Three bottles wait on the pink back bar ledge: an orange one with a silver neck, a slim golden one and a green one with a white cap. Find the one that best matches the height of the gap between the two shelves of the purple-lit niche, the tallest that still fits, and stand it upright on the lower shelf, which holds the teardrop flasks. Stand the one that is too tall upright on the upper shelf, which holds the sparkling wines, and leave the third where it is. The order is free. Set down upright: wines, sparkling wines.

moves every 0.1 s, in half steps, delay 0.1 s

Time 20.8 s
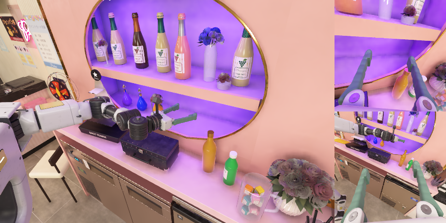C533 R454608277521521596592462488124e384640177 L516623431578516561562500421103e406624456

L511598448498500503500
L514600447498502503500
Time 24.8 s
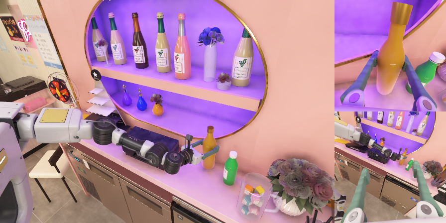C533 R455608277521521596592462488124e384640177 L547669426577522560561500421063e417635422

hold
hold
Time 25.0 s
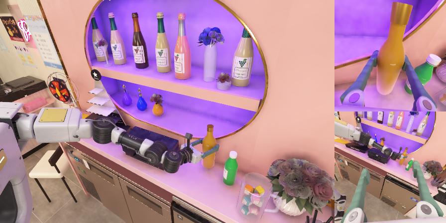C533 R454608277521520596592462488124e384640177 L546667425577521560561500421063e417634422

L481482504500496500500
L459464512500494500500
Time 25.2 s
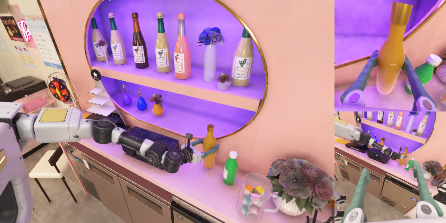C533 R455608277521521596592462488124e384640177 L547667425577521560561500421063e417634422

L441442522500492500500
L429430531501488498500
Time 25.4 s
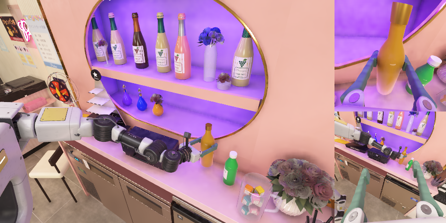C533 R455608277521520596592462488124e384640177 L543664426576521561563500422063e416633428

L419424534505486496500
L414424531508486495500
